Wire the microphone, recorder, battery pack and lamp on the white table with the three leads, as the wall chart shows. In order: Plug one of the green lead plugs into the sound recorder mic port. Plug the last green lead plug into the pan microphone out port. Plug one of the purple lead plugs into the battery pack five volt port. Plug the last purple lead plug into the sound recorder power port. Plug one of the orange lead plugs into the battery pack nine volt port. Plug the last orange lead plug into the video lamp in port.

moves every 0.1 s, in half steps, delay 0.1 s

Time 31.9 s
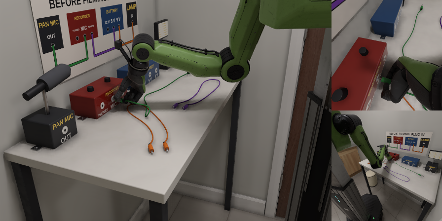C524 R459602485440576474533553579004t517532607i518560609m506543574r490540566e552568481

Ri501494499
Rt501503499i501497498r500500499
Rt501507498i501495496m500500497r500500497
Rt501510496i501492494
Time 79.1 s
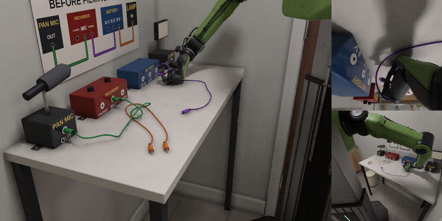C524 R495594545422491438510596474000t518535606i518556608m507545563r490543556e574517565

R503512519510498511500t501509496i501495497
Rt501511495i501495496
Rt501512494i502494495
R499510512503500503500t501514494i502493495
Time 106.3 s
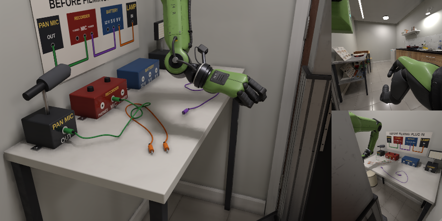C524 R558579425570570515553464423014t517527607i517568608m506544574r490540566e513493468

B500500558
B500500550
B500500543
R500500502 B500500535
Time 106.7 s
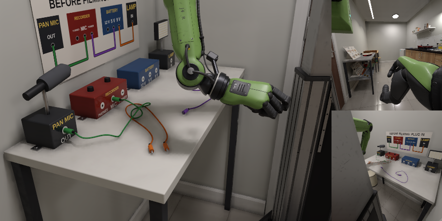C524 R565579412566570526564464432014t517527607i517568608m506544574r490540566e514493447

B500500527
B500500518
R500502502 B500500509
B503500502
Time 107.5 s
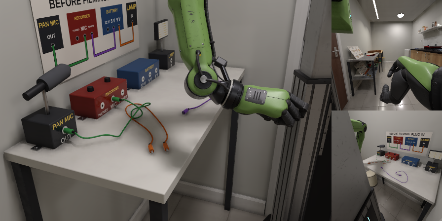C524 R568579399565570530568464436014t517527607i517568608m506544574r490540566e515493431

B556500498
B561500498
B565500499
B565500499
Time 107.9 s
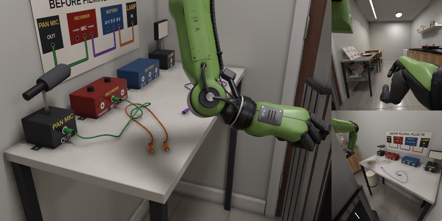C524 R568579377565570530568464436014t517527607i517568608m506544574r490540566e515493412

B564500500
B560500500
B553500500
B544500500
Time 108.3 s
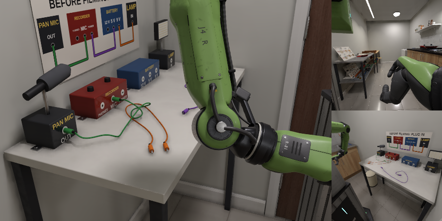C524 R568579347565570530568465436014t517527607i517568608m506544574r490540566e515493380

B534500500
B522500500
B510500500
B502500497
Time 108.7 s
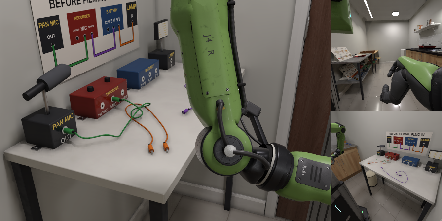C524 R568579337565570530568465436014t517527607i517568608m506544574r490540566e515493370

B499500492
B499500484
B500500476
B500500469
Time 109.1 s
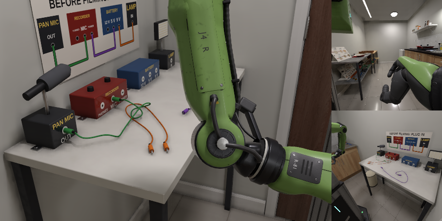C524 R567579340566570527566464434014t517527607i517568608m506544574r490540566e515493373

B500500462
B500500455
B500500448
R500502500 B500500442
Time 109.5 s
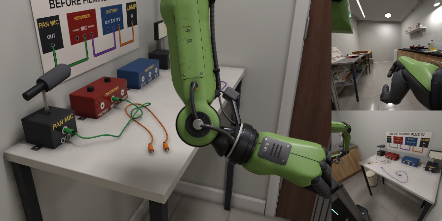C524 R560579351569570518556464425014t517527607i517568608m506544574r490540566e513493392

R500502500 B500500437
R500500500500502500500 B500500432
B500500429
B500500424
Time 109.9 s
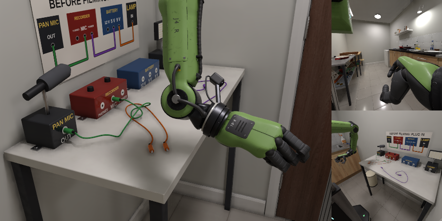C524 R554579366571570505541464416014t517527607i517568608m506544574r490540566e514493411

B500500421
B500500419
B501500417
B501500415
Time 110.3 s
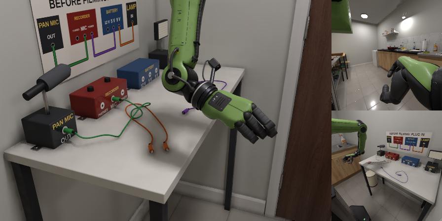C524 R550579390570570486518464408014t517527607i517568608m506544574r490540566e525493448

R500500500 B500500413
B500500414
B500500415
B500500416
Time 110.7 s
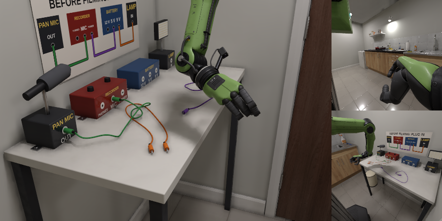C524 R552579414564570469494464407014t517527607i517568608m506544574r490540566e543493476

B500500418
B500500421
B500500424
B500500428
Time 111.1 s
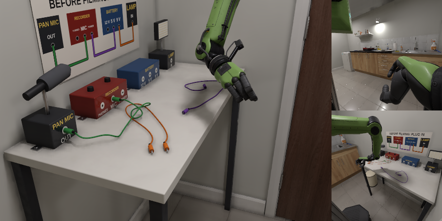C524 R558579432556570456475464410014t517527607i517568608m506544574r490540566e559493492

B500500433
R500500498 B500500437
B500500442
B500500448
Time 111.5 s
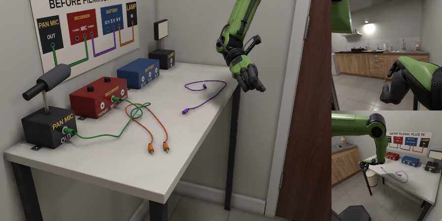C524 R569579449546570445456464418014t517527607i517568608m506544574r490540566e586493509

B500500456
B500500462
B500500469
R499498498 B500500476
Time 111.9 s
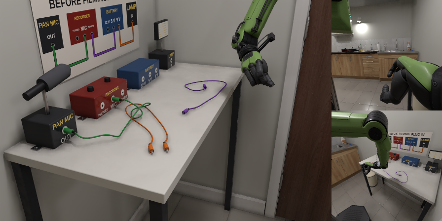C524 R576579458539570440447464423014t517527607i517568608m506544574r490540566e600493515

B500500483
R499500498500498500500 B500500491
hold
hold
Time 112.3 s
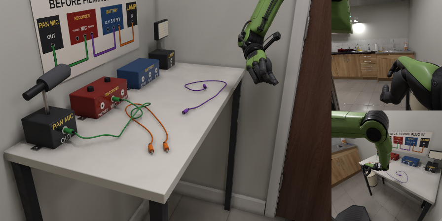C524 R578579460537570439445464425014t517527607i517568608m506544574r490540566e604493516

R478506513506508500500 B500500500
R455512532512516501500
R432516549518524502500
R417520559524532504500
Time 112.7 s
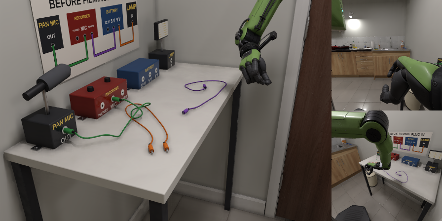C524 R569581466531575442437470428014t517527607i517568608m506544574r490540566e605494517

R408522563526540504500
R407524565525546506500
R409524566525550506500
R411522566523554508500
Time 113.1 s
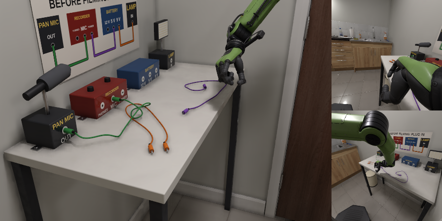C524 R549586480511586450418479447014t517527607i517568608m506544574r490540566e608496517

R415518567520556509500
R422514571517556506500
R429506583516552504500
R438498591516550502500
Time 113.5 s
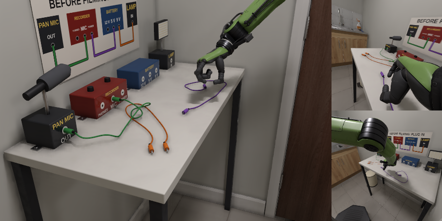C524 R532589496490592461404480479014t517527607i517568608m506544574r490540566e612501517

R440494596514552503500
R443490595511556507500
R448490590508560510500
R456492584503562513500
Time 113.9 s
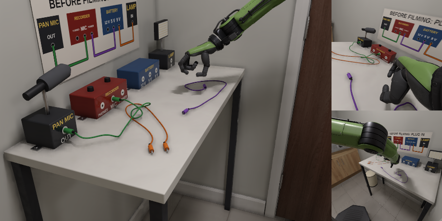C524 R521587514476593474403478512014t517527607i517568608m506544574r490540566e612503516

R462494577496562516500
R467496574494562517500
R479498575492562515500
R490500578493564511500
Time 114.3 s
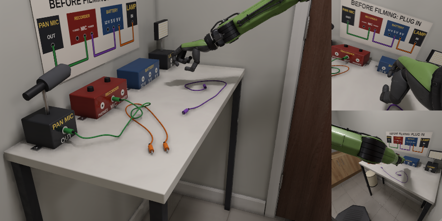C524 R512586534455589488424470558014t517527607i517568608m506544574r490540566e615514514

R499500576491564510500
R505500571491562512500
R506502567489562512500
R507502564488562514500
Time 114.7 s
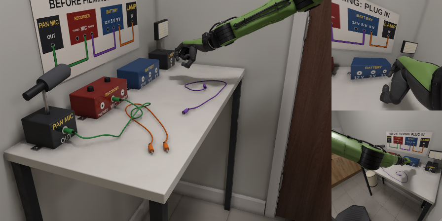C524 R513586550447584504461471587014t517527607i517568608m506544574r490540566e614522510

R507504555486562515500
R509506546484560514500
R517510531484560513500
R525514517483562510500
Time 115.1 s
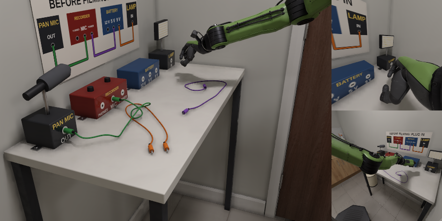C524 R515587560443580518500478598014t517527607i517568608m506544574r490540566e610530506

R530518505483562508500
R531520502483562508500
R531522500484560506500
R531522493484560506500
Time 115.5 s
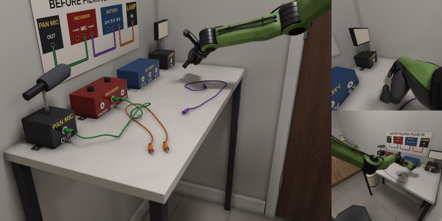C524 R522592562451580534549494587014t517527607i517568608m506544574r490540566e601538499

R528520478483562504500
R524516463481562501500
R519510443482562499500
R517508426480560497500
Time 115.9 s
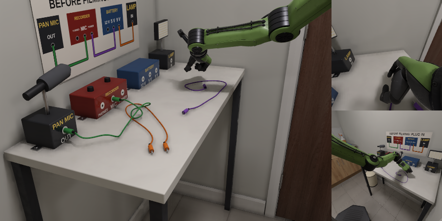C524 R527596554466584542583505556014t517527607i517568608m506544574r490540566e589541492

R518508414481560493500
R516506411482558489500
R513504425486546490500
R509502447490530491500
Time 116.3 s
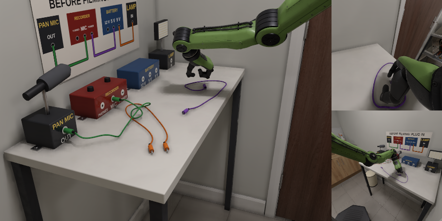C524 R531598538486590540598505522014t517527607i517568608m506544574r490540566e580542485

R507500473495514495500
hold
hold
hold
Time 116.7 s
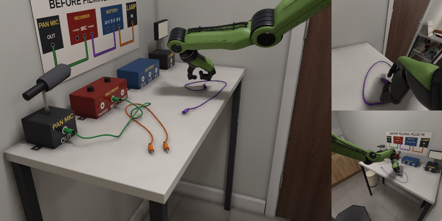C524 R532598533493592539599503512014t517527607i517568608m506544574r490540566e575541482

hold
hold
R500500500
hold
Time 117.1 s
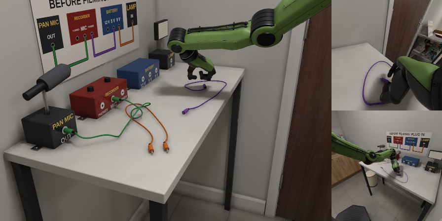C524 R532598533493592539599503512014t517527607i517568608m506544574r490540566e575541482

hold
R501508502498500500500t500509500i501492500
R505518505495498497500t500505500i500499500
R506526508493496496500t500501499i500499499m500500499r500500498
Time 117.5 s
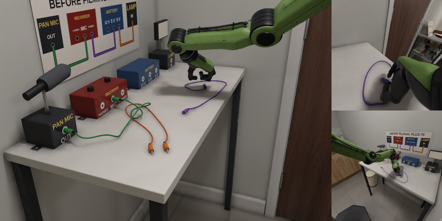C524 R532599534493592538599502512008t517530607i518564608m506544574r490540566e575541482

R508530508494496499500t501500500i501495500m500500501r500500501
R505526505494498499500i500495500r500500501
R502520500496498501500t500502500m500500501r500500501
R500514500496498501500t500504500i501496500
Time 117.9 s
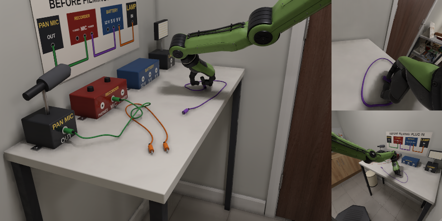C524 R534605535494594533599501514005t518532607i518561608m506544574r490540566e573540481

R502510499
R506508500502500500500t500503500
R510508501508502500500t500502500i499500502
R515506500510502501500t500499499i499502502m500500499
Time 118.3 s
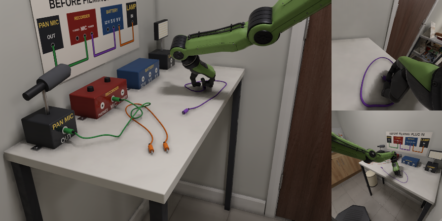C524 R535606535494594534599501514000t518536607i519555605m506544574r490540566e574541481

R518506501510500501500t500499499i499501502m500500498r500500498
R518506501508500500500t500499499m500500497r500500497
R516508500508500500500m500500497
R516508500508500500500t500501500
